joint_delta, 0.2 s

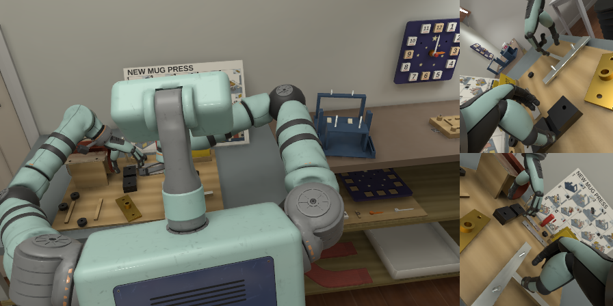R joints 123 41 -90 116 -144 98 -104, 503 17 67, 1 0 -100, 100 1 1, 15, tips 13 20 104, 13 58 105, 5 36 63. L joints 83 47 -37 72 131 -104 -20, 629 144 60, 0 0 -100, 0 100 0, 51, tips 13 -8 105, 18 -72 106, 4 -72 105. Torso joints 111. Base. Camera -320 12 688, 82 -16 -54, -21 -98 -3

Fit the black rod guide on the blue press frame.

R497495498493502500501500t500500500i500500500m500500500 L497498500500495503497502t500502500i500501500m500500500 B500500500
